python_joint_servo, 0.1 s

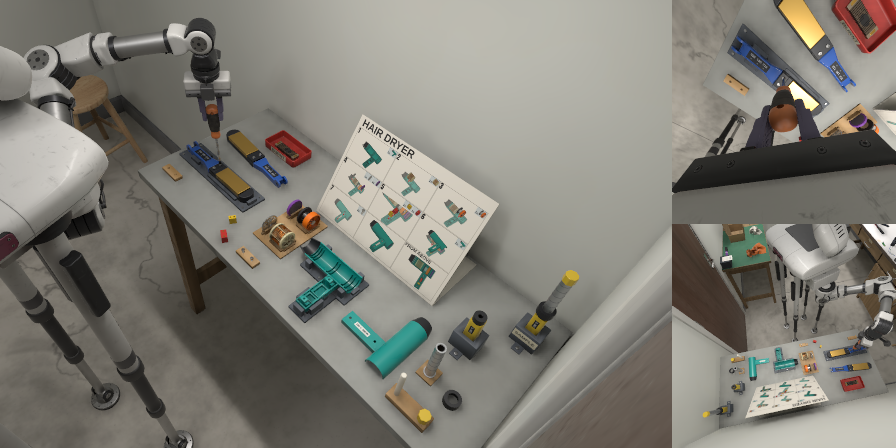R joints -55 112 72 106 63 100 -94, 674 -32 210, 1 0 -100, 59 -80 1, 31. Torso joints 507. Base. Camera -140 -793 1021, 60 27 -75, 48 -87 7
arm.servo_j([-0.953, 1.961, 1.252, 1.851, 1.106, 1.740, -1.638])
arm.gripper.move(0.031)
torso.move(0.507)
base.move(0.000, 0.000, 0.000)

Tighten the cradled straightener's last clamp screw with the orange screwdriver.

arm.servo_j([-0.930, 1.894, 1.217, 1.858, 1.152, 1.791, -1.126])
arm.gripper.move(0.021)
